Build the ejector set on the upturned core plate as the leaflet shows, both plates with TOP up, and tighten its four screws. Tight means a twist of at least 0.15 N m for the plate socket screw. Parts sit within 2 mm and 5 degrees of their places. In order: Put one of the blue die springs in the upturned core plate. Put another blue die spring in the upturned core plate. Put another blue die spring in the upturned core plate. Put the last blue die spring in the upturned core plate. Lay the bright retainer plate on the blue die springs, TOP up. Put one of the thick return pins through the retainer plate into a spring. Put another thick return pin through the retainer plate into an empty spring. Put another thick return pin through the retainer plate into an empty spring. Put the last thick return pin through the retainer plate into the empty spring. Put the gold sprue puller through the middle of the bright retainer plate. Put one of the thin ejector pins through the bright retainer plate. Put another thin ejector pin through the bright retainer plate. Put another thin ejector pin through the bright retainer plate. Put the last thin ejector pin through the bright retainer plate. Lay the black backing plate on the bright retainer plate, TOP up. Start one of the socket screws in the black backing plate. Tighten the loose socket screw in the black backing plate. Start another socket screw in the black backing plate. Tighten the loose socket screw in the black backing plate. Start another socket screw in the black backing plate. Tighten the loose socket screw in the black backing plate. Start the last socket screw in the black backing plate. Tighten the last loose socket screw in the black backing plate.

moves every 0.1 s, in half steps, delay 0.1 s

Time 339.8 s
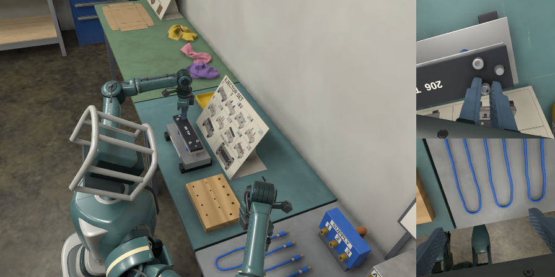C543 R549725382500600500540500408110e531698314 L489750551499600500509500600012e417705534

L502500499500508500500
L502500499500546500500
L502500499500588500500e500500500
L501500497500606500500
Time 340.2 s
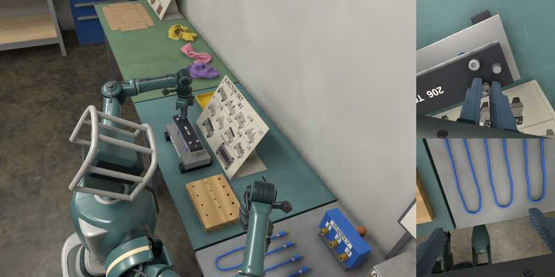C543 R549725382500600500540500408110e531698314 L489750552499600500532500595012e417705534

L501500497500610500500
L501500497498610501500e500502500
L500500496498612501500
L500500496498610501500
